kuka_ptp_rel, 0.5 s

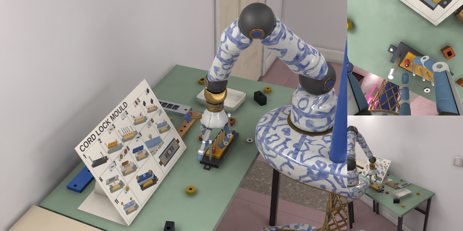R joints -60 39 -45 136 71 31 44, 362 123 67, 2 7 -100, 2 -100 -7, 100, tips 0 -115 124, 26 15 147, -25 15 147. Torso joints 583. Base. Camera -243 1433 1209, 41 -71 -57, -88 -47 -5

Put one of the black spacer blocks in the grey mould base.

PTP_REL {A1 3.65, A2 -9.76, A3 -9.67, A4 -2.04, A5 -22.82, A6 6.93, A7 -13.70}
GRIP(112.5)
SET_thumb({thumb_x 0.0, thumb_y -1.4, thumb_z -0.8})
SET_index({index_x 6.6, index_y 4.0, index_z -0.4})
SET_middle({middle_x -7.3, middle_y 3.9, middle_z -0.1})
